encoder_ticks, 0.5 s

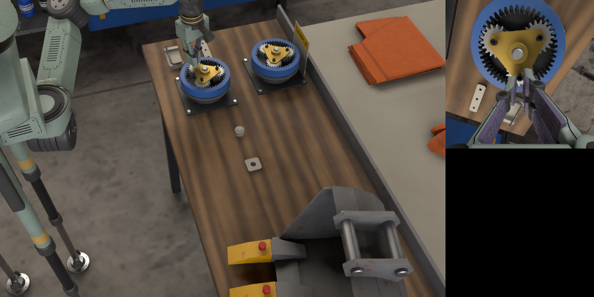R joints -72 111 73 98 66 102 37, 673 148 113, 0 -1 -100, -93 -36 0, 9. Torso joints 571. Base. Camera 336 -988 1181, 22 58 -79, 94 -35 0
1227,3307,2879,3168,2802,3212,2471,9,571,0,0,2048

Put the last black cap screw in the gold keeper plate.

1226,3301,2885,3175,2808,3205,2468,6,571,0,0,2048
